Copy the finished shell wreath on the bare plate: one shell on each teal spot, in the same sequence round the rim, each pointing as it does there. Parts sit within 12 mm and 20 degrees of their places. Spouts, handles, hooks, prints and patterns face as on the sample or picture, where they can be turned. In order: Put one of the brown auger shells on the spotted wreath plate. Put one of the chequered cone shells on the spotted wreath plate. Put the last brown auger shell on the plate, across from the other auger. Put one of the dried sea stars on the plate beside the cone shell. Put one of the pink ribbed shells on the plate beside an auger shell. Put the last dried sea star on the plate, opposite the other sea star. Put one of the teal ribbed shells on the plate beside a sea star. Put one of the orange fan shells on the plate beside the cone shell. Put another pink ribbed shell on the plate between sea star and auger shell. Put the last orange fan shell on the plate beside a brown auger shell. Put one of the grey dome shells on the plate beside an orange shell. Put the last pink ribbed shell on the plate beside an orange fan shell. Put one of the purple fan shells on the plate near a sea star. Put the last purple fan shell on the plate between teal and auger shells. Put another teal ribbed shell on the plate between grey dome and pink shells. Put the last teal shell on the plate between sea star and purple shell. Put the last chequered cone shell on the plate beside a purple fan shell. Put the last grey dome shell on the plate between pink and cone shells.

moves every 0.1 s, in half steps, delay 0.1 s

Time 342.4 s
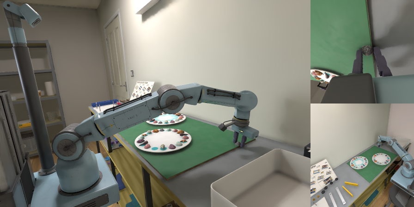C511 R587591436491598517548519414025e512528413

hold
R497486501500500500490
R493468501
R478454499500502500500
R459454499500504500500
R441460500498506499500
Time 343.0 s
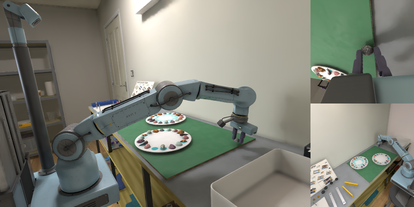C511 R585585436491598517547519414025e510523413

R429468502498508499500e447402481
R421478500498508499500
R409484499496510498500
R401492502496510500500
R394494501496510500500
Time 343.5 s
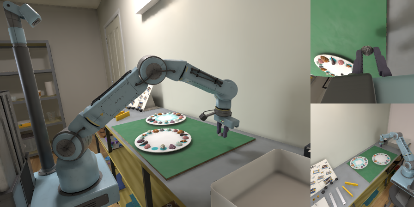C511 R565578436494599516540517410025e495496409

R393496499497510501500
R391498500498512499500
R390502502496512498500
R390504502496510500500
R391506500496510500500
